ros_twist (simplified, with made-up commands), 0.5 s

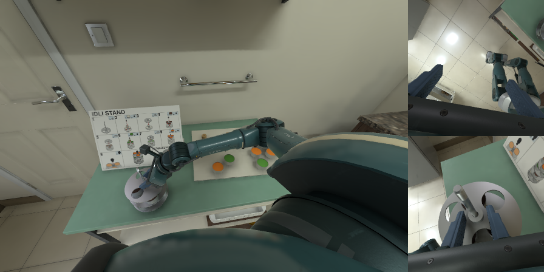R 454 -19 127, 38 60 -71, 84 -54 0, 36. L 277 401 502, 0 0 -100, 0 -100 0, 110. Base. Head -34 41. Camera 99 -47 596, 62 -42 -66, -56 -83 0

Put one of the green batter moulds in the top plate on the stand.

right_twist: {linear: {x: -0.047, y: -0.123, z: 0.048}, angular: {x: -0.14, y: 0.07, z: -0.01}}
right_gripper: {position: 0.042}
left_twist: {linear: {x: 0.000, y: 0.000, z: 0.000}, angular: {x: 0.00, y: 0.00, z: 0.00}}
left_gripper: {position: 0.110}
cmd_vel: {linear: {x: 0.000, y: 0.000}, angular: {z: 0.000}}
head: {pan: 0.00, tilt: 0.00}
